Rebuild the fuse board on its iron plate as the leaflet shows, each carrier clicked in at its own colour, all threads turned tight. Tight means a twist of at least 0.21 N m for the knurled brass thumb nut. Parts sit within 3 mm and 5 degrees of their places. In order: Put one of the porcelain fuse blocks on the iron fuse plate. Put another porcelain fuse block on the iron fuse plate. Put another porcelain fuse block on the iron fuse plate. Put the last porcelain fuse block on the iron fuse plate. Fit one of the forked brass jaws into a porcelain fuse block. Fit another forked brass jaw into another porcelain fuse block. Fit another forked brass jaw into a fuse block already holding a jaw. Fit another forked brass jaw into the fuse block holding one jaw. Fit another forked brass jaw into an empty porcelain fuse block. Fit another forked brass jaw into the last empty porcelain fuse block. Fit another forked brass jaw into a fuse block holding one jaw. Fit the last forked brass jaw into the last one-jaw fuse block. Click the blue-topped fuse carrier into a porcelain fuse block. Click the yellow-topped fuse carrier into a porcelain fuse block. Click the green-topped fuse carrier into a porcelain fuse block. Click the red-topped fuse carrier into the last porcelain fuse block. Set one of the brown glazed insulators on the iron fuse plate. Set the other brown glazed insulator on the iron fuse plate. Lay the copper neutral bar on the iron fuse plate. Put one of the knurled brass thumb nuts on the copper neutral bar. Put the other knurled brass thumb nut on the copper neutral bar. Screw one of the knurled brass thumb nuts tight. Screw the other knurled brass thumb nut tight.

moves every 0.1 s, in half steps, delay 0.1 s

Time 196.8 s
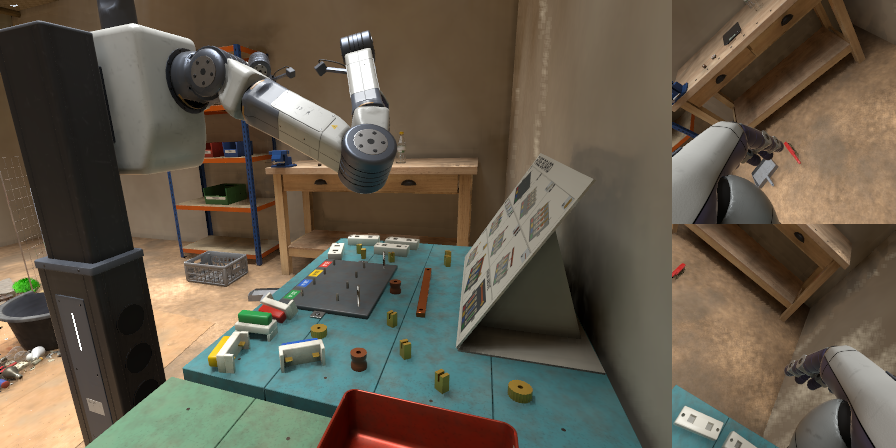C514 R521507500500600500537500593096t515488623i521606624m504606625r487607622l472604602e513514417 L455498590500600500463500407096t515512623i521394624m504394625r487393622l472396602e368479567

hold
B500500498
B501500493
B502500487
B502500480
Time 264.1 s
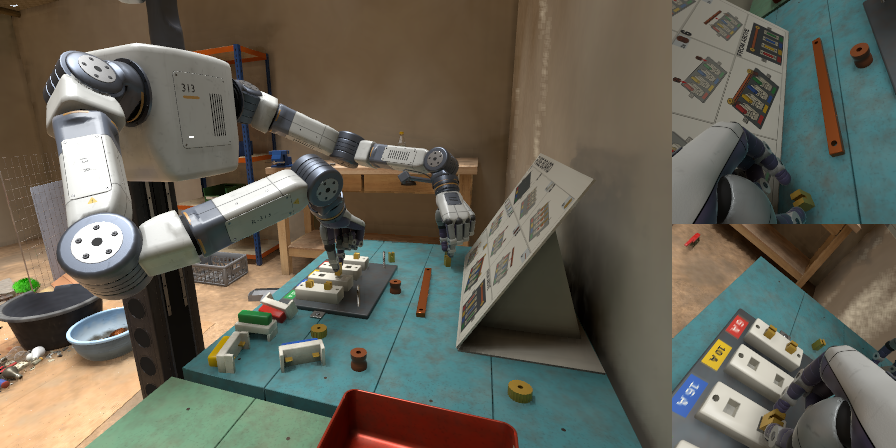C514 R498569431501600505542495591002t515535624i517559625m507545563r490542556l478542551e420540368 L565576460500600500494500600012t515472624i515433625m506456574r490460566l479461560e509518541

R500510500
R500514500
R500516500 L502500500
R500516500
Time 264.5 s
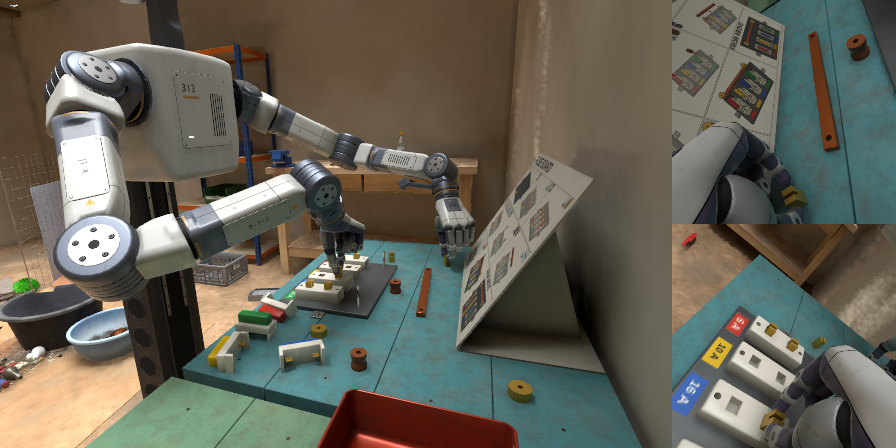C514 R498571431502600505541495591002t515535624i517559625m507545563r490542556l478542551e420541369 L565578460500600500494500600012t515472624i515433625m506456574r490460566l479461560e509518540

R500512500 L500500500
R500508500
hold
Rt502510497r500501500
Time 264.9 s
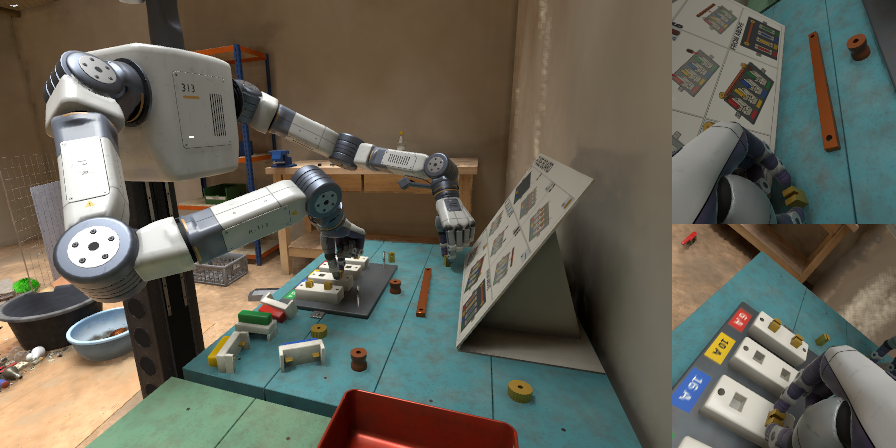C514 R498573430502600505541495591002t515535624i516560625m507545563r490542556l478542551e419541369 L565578460500600500494500600012t515472624i515433625m506456574r490460566l479461560e509518540

hold
hold
Rt501505499i500495499 Lt500497500i500504500
Rt499500500i500499500r500499500
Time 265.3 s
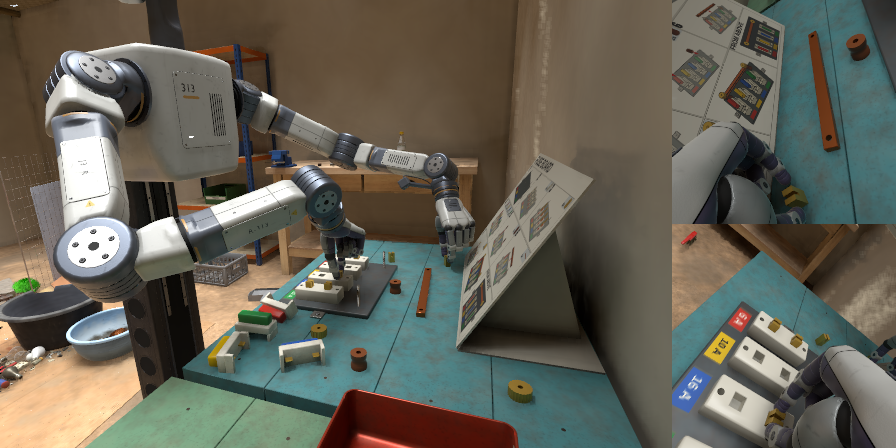C514 R499573430502600505541495591002t516535624i516560625m507545563r490543556l478542551e419541369 L565578460500600500494500600012t515472624i515434625m506456574r490460566l479461560e509518540

Rt500498500i500502500 Li500504500
Rt500496500i500504500 Lt500498500i500504500
Rt500492500i500506499m500500502r500499502l500499501 Lt500498500i500504500
Rt499491500i499505499m500498507l500499503 Lt499498500i500504500
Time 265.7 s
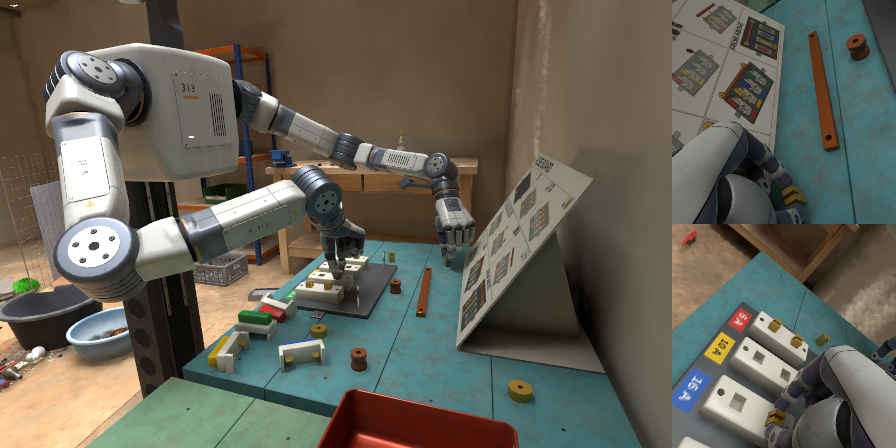C514 R499573431502600505541495591005t516534624i516563626m507545563r490542556l478542551e419541369 L565578460500600500494500600006t515469624i516439625m506456574r490460566l479461560e509518540

R498492500t499490501i499502500m500500506r500499506l501498506 Lt500497500i501505500
R498476498m500500506l500500504 Li500501500
R498450490500506500500t500499500l500500502 Li500503499m500500499
R491440476500514500500t501502500r500500502l500500502 L500498500t501494498i501507497m500500497r500499498l500500498
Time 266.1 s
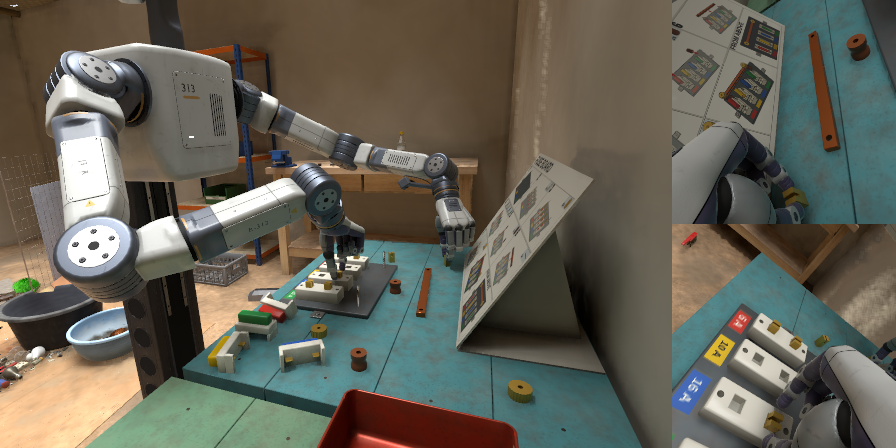C514 R498570430502600505542495591016t515524625i515567626m507545570r490541562l478540556e420540368 L565578460500600500494500600004t515468624i516441626m506456574r490460566l479461560e509518540

R480450453498528500500m499500502r500500502 L500488500t501492497i502510496r500500497
R469470425498542502500t500502500r500500502 L496472498500502500500m500500497r500500497l501500497
R458488402498556504500m500500502r500500502l500500502 L482446493500504500500t501490498m500500497r500500497
R452496388496566504500r500500502e392482458 L462430490500508500500i501508498m500500497r500500497l501499497
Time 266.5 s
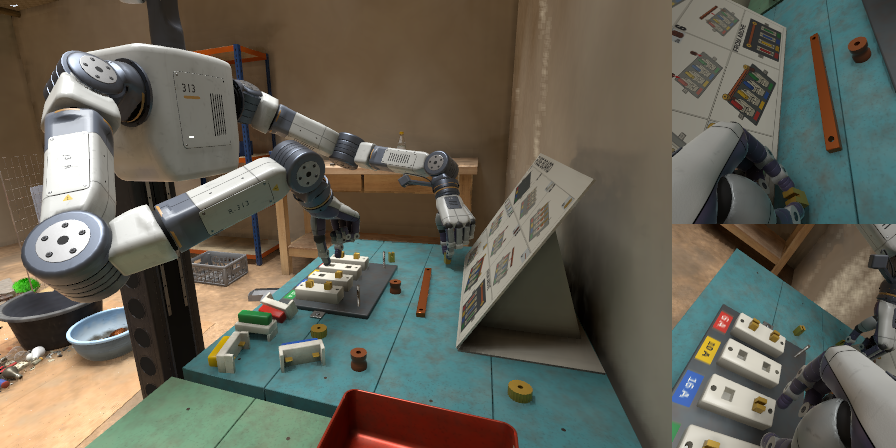C514 R494561419502600503561496579014t515527624i515567626m506544572r490541564l478540558e408536359 L565574460500600500495500600003t515467624i516443625m506456571r490460563l479461557e510517542

R454500392496564504500m500499501e397480466 L433434485500514500500m500500497r500500497
R458500408496554504500m500499501l501499501 L407454478500518500500
R471502431496540502500 L387478472500522502500i502510497m500500497r500499497l500500498
R484502457498524502500 L377494469500526502500e493502520
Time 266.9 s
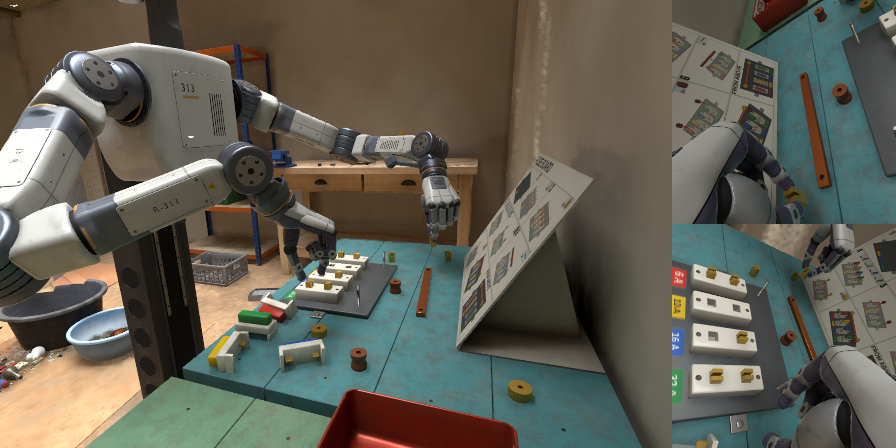C514 R485561398500600501588499547013t515527624i515566626m506543574r490541566l479539559e390532353 L550562456501600500505500600002t515466624i516442626m506456568r490460560l479460554e509515549

R493502480500512502500 L373500467500528502500t501492497m500500497r500499497l500500498
L375500469500526500500
R500500500498500500500 L377502471500526502500m500500497r499499498l500499499
L383502471500524502500
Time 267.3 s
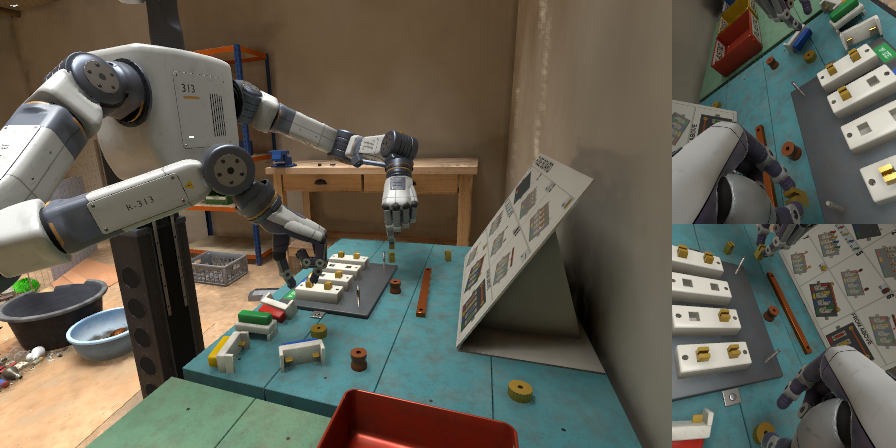C514 R483561394499600501592500539013t515527624i515566626m506543574r490541566l479539560e388531353 L524562450501600501523499597003t515467624i517443626m506456565r490459557l479460552e507517550

L403512476500520502500
L427524483500514502500i500509497m500499500r500498499l500499499
L460526490500508502500
L480522495500504500500
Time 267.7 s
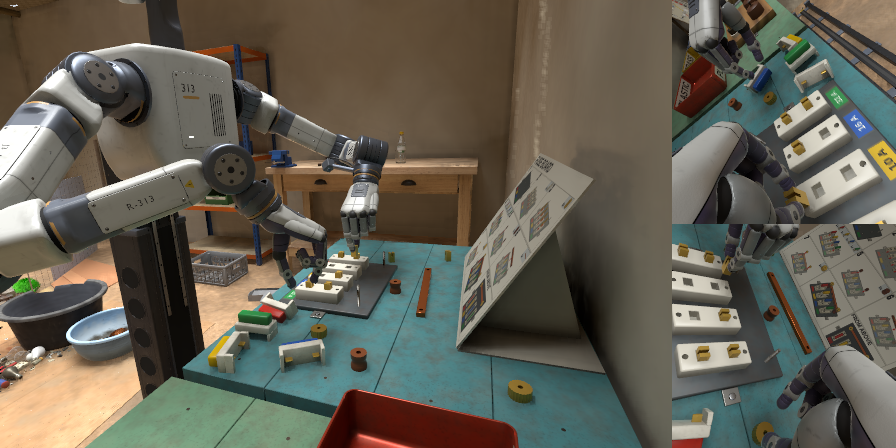C514 R483561394500600500592500540013t515527624i515566626m506543574r490541566l479539560e388531353 L505566445500600501536499593003t515467624i516443625m507455563r490457556l478458551e506520547

L494514498
hold
hold
hold
